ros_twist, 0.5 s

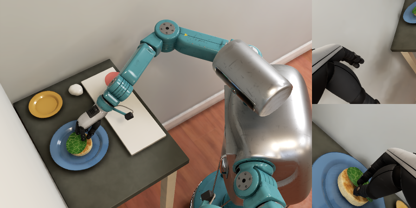R 661 44 47, 24 18 -95, 76 57 30, 0, tips 14 36 126, 16 56 127, 6 43 70. L 377 442 268, 0 0 -100, -100 0 0, 96, tips 15 12 123, 21 -106 124, 4 -106 125. Base. Camera 358 676 1156, 5 -58 -81, -100 -9 0

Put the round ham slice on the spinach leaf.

right_twist: {linear: {x: -0.016, y: -0.011, z: 0.052}, angular: {x: 0.00, y: 0.00, z: 0.00}}
right_gripper: {position: 0.025}
right_thumb: {thumb_x: 0.001, thumb_y: -0.010, thumb_z: -0.004}
right_index: {index_x: 0.001, index_y: 0.011, index_z: -0.003}
right_middle: {middle_x: 0.000, middle_y: 0.000, middle_z: 0.002}
left_twist: {linear: {x: 0.000, y: 0.000, z: 0.000}, angular: {x: 0.00, y: 0.00, z: 0.00}}
left_gripper: {position: 0.096}
left_thumb: {thumb_x: 0.000, thumb_y: 0.000, thumb_z: 0.000}
left_index: {index_x: 0.000, index_y: 0.000, index_z: 0.000}
left_middle: {middle_x: 0.000, middle_y: 0.000, middle_z: 0.000}
cmd_vel: {linear: {x: 0.000, y: 0.000}, angular: {z: 0.000}}
